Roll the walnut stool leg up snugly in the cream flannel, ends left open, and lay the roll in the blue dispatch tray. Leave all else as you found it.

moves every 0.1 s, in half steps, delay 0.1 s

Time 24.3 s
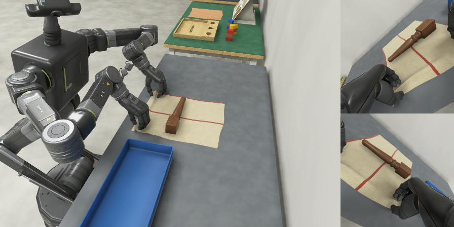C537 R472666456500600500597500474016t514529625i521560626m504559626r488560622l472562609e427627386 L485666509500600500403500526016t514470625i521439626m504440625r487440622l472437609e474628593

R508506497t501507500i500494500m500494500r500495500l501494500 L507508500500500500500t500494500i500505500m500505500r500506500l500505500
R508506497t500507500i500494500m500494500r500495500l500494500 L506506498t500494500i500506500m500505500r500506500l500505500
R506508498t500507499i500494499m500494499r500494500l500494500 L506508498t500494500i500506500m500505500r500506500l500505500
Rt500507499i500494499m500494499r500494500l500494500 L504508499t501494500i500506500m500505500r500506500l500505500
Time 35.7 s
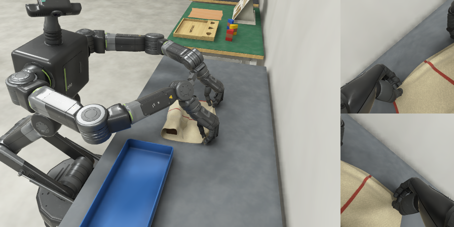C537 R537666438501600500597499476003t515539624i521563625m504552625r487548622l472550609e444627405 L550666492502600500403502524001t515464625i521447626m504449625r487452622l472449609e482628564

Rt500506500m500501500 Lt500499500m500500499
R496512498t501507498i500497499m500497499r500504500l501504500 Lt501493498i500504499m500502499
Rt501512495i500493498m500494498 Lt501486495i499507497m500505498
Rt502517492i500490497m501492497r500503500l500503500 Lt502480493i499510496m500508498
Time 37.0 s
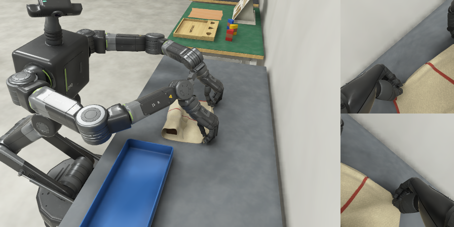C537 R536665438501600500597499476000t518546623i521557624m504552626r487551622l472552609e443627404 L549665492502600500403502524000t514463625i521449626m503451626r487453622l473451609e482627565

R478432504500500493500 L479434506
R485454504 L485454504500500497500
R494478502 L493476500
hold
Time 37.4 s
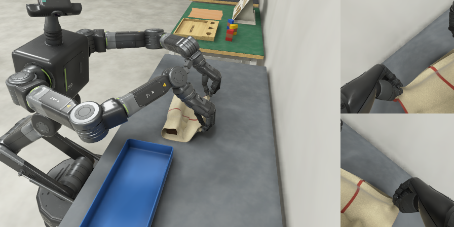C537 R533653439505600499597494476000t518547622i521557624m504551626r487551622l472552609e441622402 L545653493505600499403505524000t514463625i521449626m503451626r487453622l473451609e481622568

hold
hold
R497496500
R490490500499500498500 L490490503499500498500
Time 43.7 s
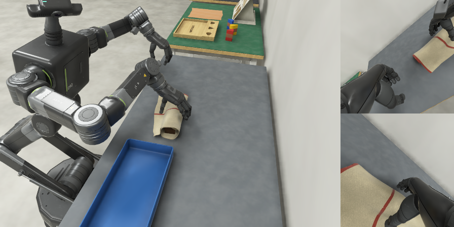C537 R506662467500600500599500483092t515493625i521600625m504601625r487601622l472599605e442626403 L489641542500600500403500524037t515479624i521427626m504427625r488428622l472425609e451620621

R496506498
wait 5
R499498498
hold
hold
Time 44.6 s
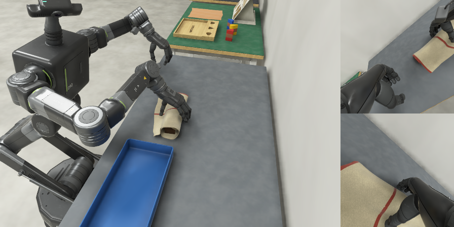C537 R506664467500600500599500483092t515493625i521600625m504601625r487601622l472599605e442628403 L489641542500600500403500524037t515479624i521427626m504427625r488428622l472425609e451620621

hold
Rt500504500i500494500m500494500r500496500l500495502
hold
Rt500504500i500494500m500494500r500496500l500495502
Rt500503499i500495500m500494500r500496500l500495502
Rt500504499i500494500m500495500r500496500l499495501
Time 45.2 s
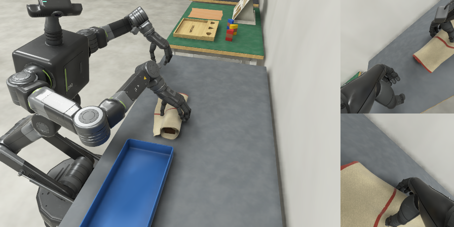C537 R506664467500600500599500483082t515498625i521594625m504595625r487597622l473591608e442628403 L489641542500600500403500524037t515479624i521427626m504427625r488428622l472425609e451620621

Rt500504500i500494500m500495500r500496500
Rt500506500i500494500m500495500r500496500l500497500
Rt500507500i500494500m500495500r500496500l500497499
Ri500495500m500495500r500495500l500496500
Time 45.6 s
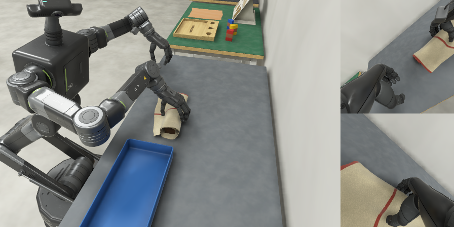C537 R506664467500600500599500483070t515502624i521587625m504589625r487592622l472586610e442628403 L489641542500600500403500524037t515479624i521427626m504427625r488428622l472425609e451620621

Rt500505500i500495500m500495500r500495500l500496500
Rt500506500i500495500m499495500r500495500l500495500
Rt500506500i500495500m499495500r500495500
Rt500505500i500495500m500495500r500495500l500496500
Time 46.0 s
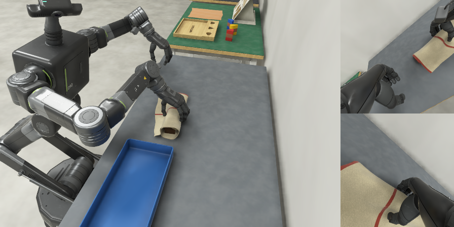C537 R506664467500600500599500483057t515509624i521580625m504583625r487586622l472580609e442628403 L489641542500600500403500524037t515479624i521427626m504427625r488428622l472425609e451620621

Rt500505500i500495500m500495500r500495500l500496500
Rt500504500i500495500m500495500r500495500l500495500
Rt500505500i500495500m500496500r500495500
Rt500504500i500495500m500496500r500495500l500495500
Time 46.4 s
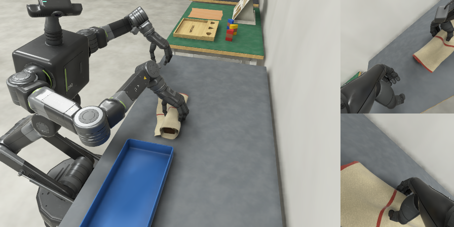C537 R506664467500600500599500483046t515515624i521575625m504577625r487580622l472575609e442628403 L489641542500600500403500524037t515479624i521427626m504427625r488428622l472425609e451620621

Rt500504500i500495500m500496500r500495500l500495500
Rt500505500i500494500m500495500r500495500l500495500
Rt500501500i500494500r500495500l500495500
R498498497t500501500i500493500m500495500r500495500l501494500
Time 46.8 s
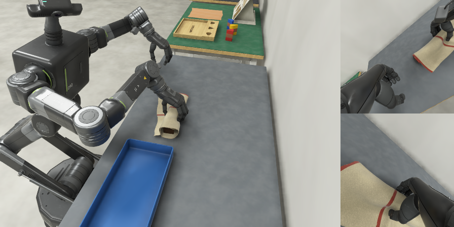C537 R506664467500600500599500483042t515515624i521572626m504573625r488574622l472570609e442628403 L489641542500600500403500524037t515479624i521427626m504427625r488428622l472425609e451620621

Ri500492499m500495500r500494500l501494500
Ri500492499m500495500r500494500l501494500
Rt499503500i500492499m500495500r500494500l500494500
Ri500497499m500495500r500494499l500494499
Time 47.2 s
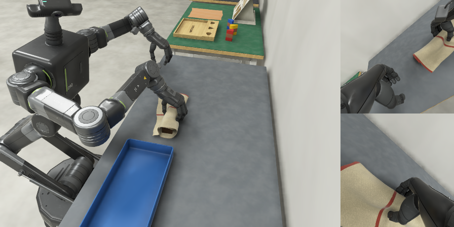C537 R506664467500600500599500483042t516511625i521567626m504568625r487569622l472565610e442628403 L489641542500600500403500524037t515479624i521427626m504427625r488428622l472425609e451620621

Rt499504500m500494500r500493499l501493499
Rt499504500m500494500r500494499l501493499
Rm500494500r500494500
Rm500493499r500494500l501494500
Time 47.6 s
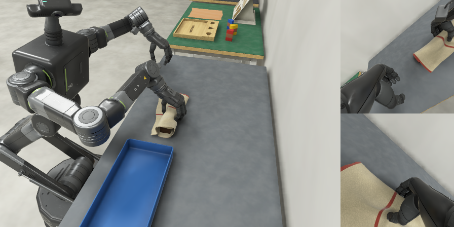C537 R506664467500600500599500483042t516508625i521565625m504563626r487563622l471559609e442627403 L489641542500600500403500524037t515479624i521427626m504427625r488428622l472425609e451620621

Rt498505500i499500500m500493499r500494500l501494500
Rm500492499r500493499l501494500
Rt498510500i500499500m501497499r501497499l502503499
Rt499517499i500495499m501496497
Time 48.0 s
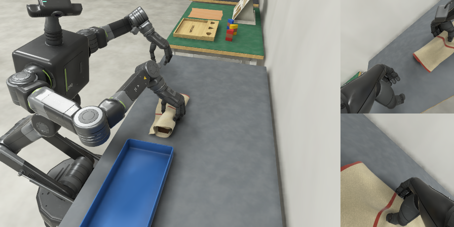C537 R506664467500600500599500483043t517504624i521565625m503559627r487558623l471554610e442628403 L489641542500600500403500524037t515479624i521427626m504427625r488428622l472425609e451620621

Rt499523498i500493498m501495497
Rt499524498i500492498m500493497r500497499l500501500
Rt499524498i500492498m500491497r500495499l500499500
Rr500496498l500498500
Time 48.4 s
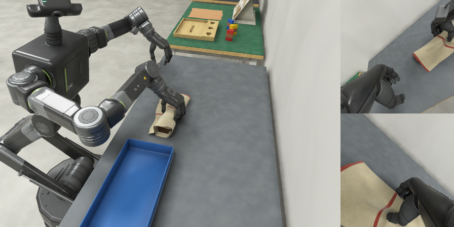C537 R506664467500600500599500483040t517507624i521563625m504561627r487559623l472558609e442628403 L489641542500600500403500524037t515479624i521427626m504427625r488428622l472425609e451620621

Rr501495498
Ri499491498
R499494498l500499500
R498476497m501490496r500496498
R497450492t499525497l500498500
R496418488i500490497e498452497
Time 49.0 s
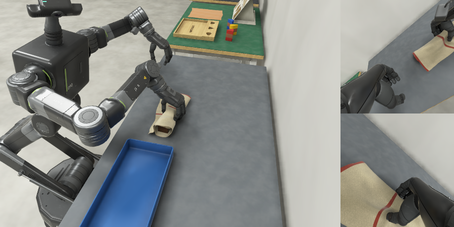C537 R506663467500600500599500483040t517507624i521563626m503561627r487559622l472557609e442627403 L489641542500600500403500524037t515479624i521427626m504427625r488428622l472425609e451620621

R495394484r501497499
R492384476
R490390464
R488408441
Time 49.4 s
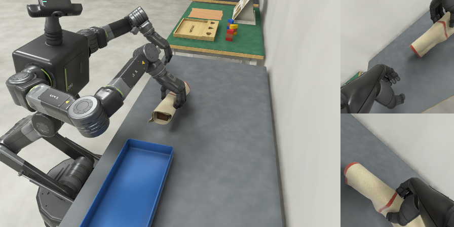C537 R506644464500600500599500483040t518507624i521563626m504561627r487559622l472556609e441617402 L489641542500600500403500524037t515479624i521427626m504427625r488428622l472425609e451620621

R482428418
R478456399e451490442 L498498497
R476480390e439500433
R477494387
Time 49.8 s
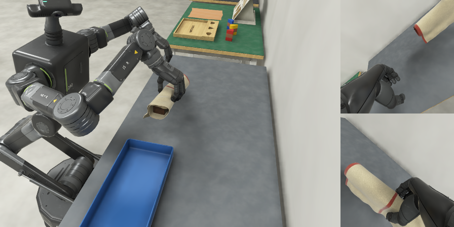C537 R503629449500600500599500483040t518507624i521563626m504561627r488559622l472556609e434611394 L489641542500600500403500524037t515479624i521427626m504427625r488428622l472425609e451620621

R475500385
R477502387
R477502387
R477502387498500501500
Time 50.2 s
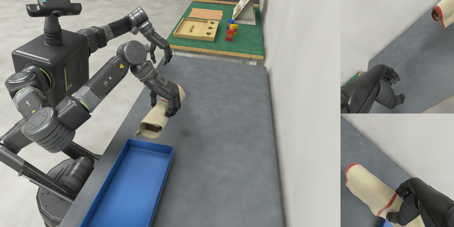C537 R498629425500600500599500483040t518507624i521563626m504561627r488559622l472556609e420615381 L489641541500600500403500524037t515479624i521427626m504427625r488428622l472425609e451620621

R475500388e432512461
R475500388e437508467
R477498387e438510472
R477500387e449510479
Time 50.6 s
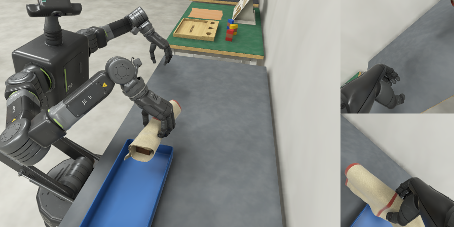C537 R493630402500600500599500483040t518507624i521563626m504561627r488559622l472556609e406617373 L489641541500600500403500524037t515479624i521427626m504427625r488428622l472425609e451620621

R478500389e451508482
R477500391
R478500399
R482498418499498498500
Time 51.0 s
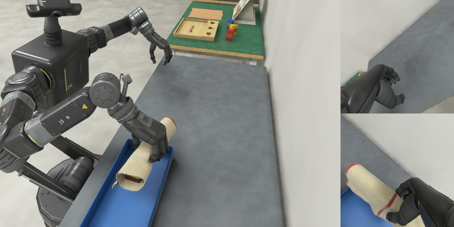C537 R488631378500600500599500483040t518507624i521563626m504561627r488559622l472556609e396619369 L489641541500600500403500524037t515479624i521427626m504427625r488428622l472425609e451620621

R485498441
R491498472
R496496491
hold
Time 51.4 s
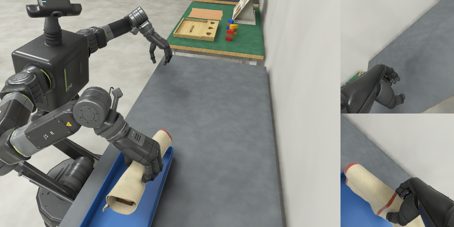C537 R485631365500600500599500484040t518507624i521563626m504561627r488559622l472556609e393620368 L489641541500600500403500524037t515479624i521427626m504427625r488428622l472425609e451620621

hold
hold
hold
hold
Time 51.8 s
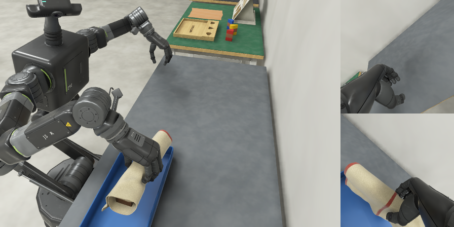C537 R485631365500600500599500484040t518507624i521563626m504561627r488559622l472556609e393620368 L489641541500600500403500524037t515479624i521427626m504427625r488428622l472425609e451620621

R499496506
hold
R499496506
hold
hold
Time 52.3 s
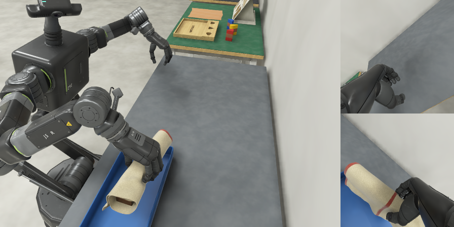C537 R485631365500600500599500484040t518507624i521563626m504561627r488559622l472556609e393620368 L489641541500600500403500524037t515479624i521427626m504427625r488428622l472425609e451620621

hold
R495516504
R494540505
R492562506
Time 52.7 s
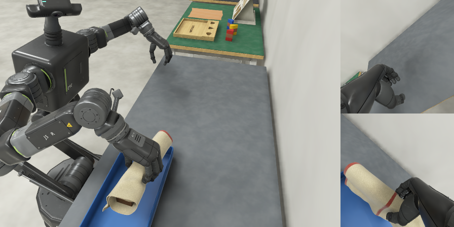C537 R485633366500600500599500484040t518507624i521563626m504561627r488559622l472556609e392620368 L489641541500600500403500524037t515479624i521427626m504427625r488428622l472425609e451620621

R489572506500498500500
R485574507
R480566507
R473556511
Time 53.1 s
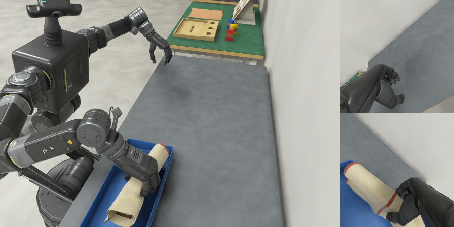C537 R483649366500600500599500485040t518507624i521563626m504561627r488559622l472556609e386625367 L489641541500600500403500524037t515479624i521427626m504427625r488428622l472425609e451620621

R466546511
R462538509
R462534509
R466528508
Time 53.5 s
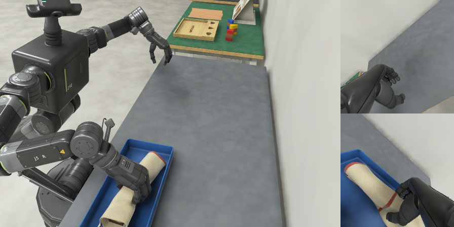C537 R476659368501600499599499485040t518507624i521563626m504561627r488559622l472556609e377627366 L489641541500600500403500524037t515479624i521427626m504427625r488428622l472425609e451620621

R473520508
R484508505501498502500
R492500503
hold
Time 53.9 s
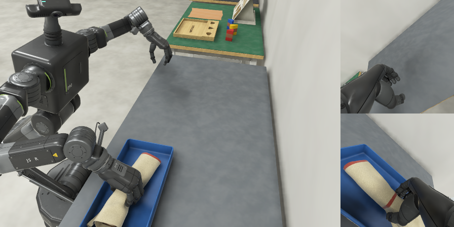C537 R472663369500600500599500486040t518507624i521563626m504561627r488559622l472556609e371627366 L489641541500600500403500524037t515479624i521427626m504427625r488428622l472425609e451620621

hold
R498500501i500491497r500497499
R498500501499500498500t498518499i500499499m500500499r500506500l499508502
Rt497505500i500516501m500517500r499521501l497522502
Rt497495500i500525500m500529498r500527500l499532499
Rt498490500i500526499m501526498l501525498
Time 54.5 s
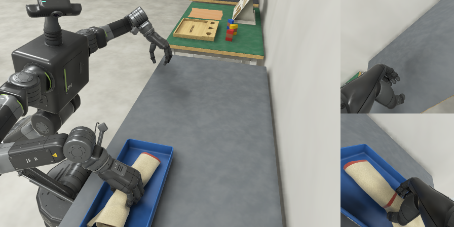C537 R472663369500600500599500486041t517511624i521568626m503566627r487566623l471564611e370627366 L489641541500600500403500524037t515479624i521427626m504427625r488428622l472425609e451620620

Ri500516499r501513499l502515497
Rt500496500i500506499r500508499l502506498
Rl501504498
hold
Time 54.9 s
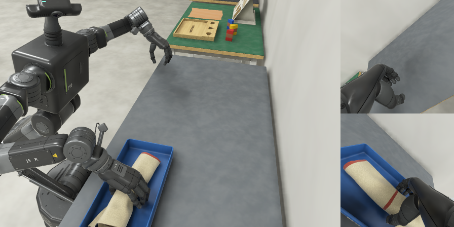C537 R472663369500600500599500486076t515501625i521592625m504592625r488589622l472590609e370627366 L489641541500600500403500524037t515479624i521427626m504427625r488428622l472425609e451620620

hold
Rr500501500
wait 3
R498494501
R498474501
R498450501
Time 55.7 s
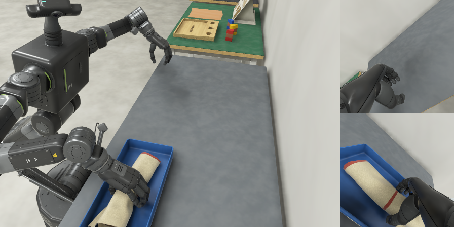C537 R472662369500600500599500486076t515501625i521592625m504592625r487592622l473590609e370627366 L489641541500600500403500524037t515479624i521427626m504427625r488428622l472425609e451620621

R498426501e514486499
R495410504
R479406509
R457412513
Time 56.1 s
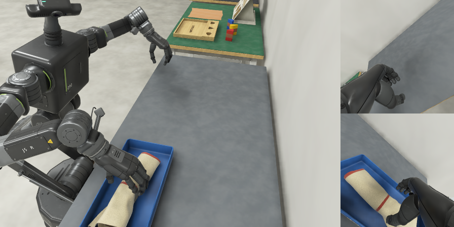C537 R471647370501600500599499486076t515501625i521592625m504592625r487592622l473590609e373624366 L489641541500600500403500524037t515479624i521427626m504427625r488428622l472425609e451620620

R434426515
R419438519
R425456517
R445470514
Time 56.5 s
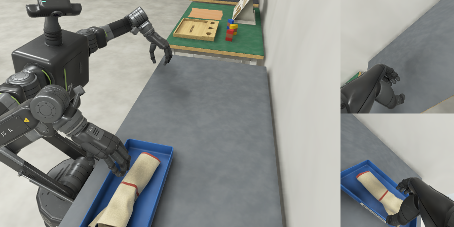C537 R457633373501600499599499486076t515501625i521592625m504592625r487592622l473590609e367622366 L489641541500600500403500524037t515479624i521427626m504427625r488428622l472425609e451620620

R472486509
hold
hold
hold
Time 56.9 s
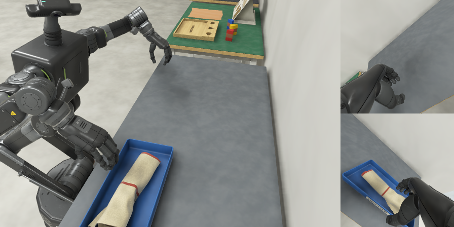C537 R452630374501600500599499486076t515501625i521592625m504592625r487592622l473590609e361622367 L489641541500600500403500524037t515479624i521427626m504427625r488428622l472425609e451620621

hold
hold
hold
R500498500
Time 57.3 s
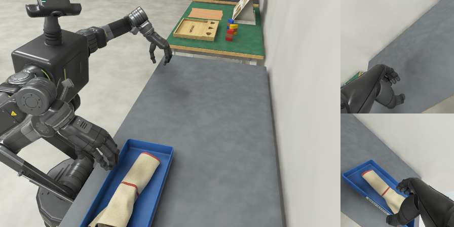C537 R452630374501600500599499486076t515501625i521592625m504592625r487592622l473590609e362622367 L489641541500600500403500524037t515479624i521427626m504427625r488428622l472425609e451620621

hold
hold
hold
hold
